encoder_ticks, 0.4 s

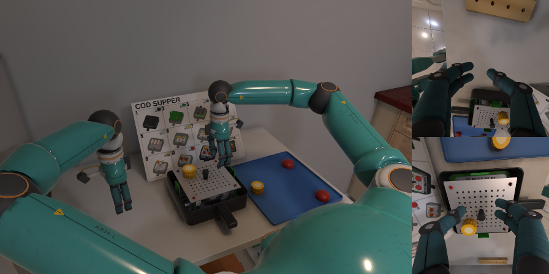R joints 118 52 -83 85 -74 90 67, 539 -108 153, 1 0 -100, -99 16 -1, 52, tips 0 -35 145, 12 34 147, -12 34 147. L joints 133 73 -107 98 -64 80 41, 501 237 164, 0 -1 -100, 100 -8 0, 24, tips 0 20 145, 12 -20 147, -12 -20 146. Torso joints 438. Base. Camera -96 362 712, 71 -47 -52, -55 -83 0
3389,2636,1109,3010,1204,3067,2815,52,0,-35,145,12,34,147,-12,34,147,3557,2874,833,3166,1319,2957,2515,24,0,20,145,12,-20,147,-12,-20,146,438,0,0,2048

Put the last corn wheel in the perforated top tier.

3363,2828,1108,3216,1209,3052,2818,53,0,-36,145,12,35,147,-12,35,147,3556,2873,832,3166,1319,2957,2515,24,0,21,145,12,-20,147,-12,-19,146,438,0,0,2048
